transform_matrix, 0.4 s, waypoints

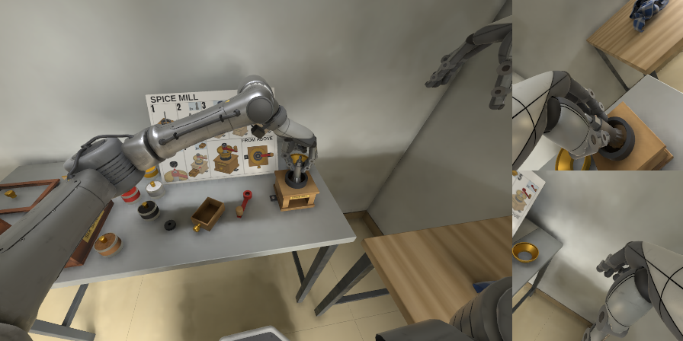R 442 -497 353, 0 0 -100, 100 0 0, 104, tips 9 -10 133, 25 112 135, 7 113 135, -11 113 131. L 513 -209 134, -2 -7 -100, 20 98 -7, 11, tips 16 -37 133, 26 -65 135, 6 -65 135, -11 -47 60. Base. Camera 136 -18 491, 72 -13 -68, -18 -98 0
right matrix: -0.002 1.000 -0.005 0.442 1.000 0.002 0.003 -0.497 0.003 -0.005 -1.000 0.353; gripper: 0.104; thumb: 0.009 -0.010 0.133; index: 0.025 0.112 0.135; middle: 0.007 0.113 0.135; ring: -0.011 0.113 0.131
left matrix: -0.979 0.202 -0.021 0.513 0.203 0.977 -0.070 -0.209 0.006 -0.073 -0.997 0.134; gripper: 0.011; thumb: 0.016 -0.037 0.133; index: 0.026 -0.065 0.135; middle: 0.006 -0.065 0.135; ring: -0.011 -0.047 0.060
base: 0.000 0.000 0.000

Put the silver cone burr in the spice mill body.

right matrix: -0.001 1.000 -0.005 0.442 1.000 0.001 0.004 -0.497 0.004 -0.005 -1.000 0.353
left matrix: -0.979 0.202 -0.022 0.514 0.203 0.977 -0.070 -0.209 0.007 -0.073 -0.997 0.133; gripper: 0.017; thumb: 0.016 -0.033 0.133; index: 0.026 -0.068 0.135; middle: 0.006 -0.068 0.135; ring: -0.011 -0.046 0.060
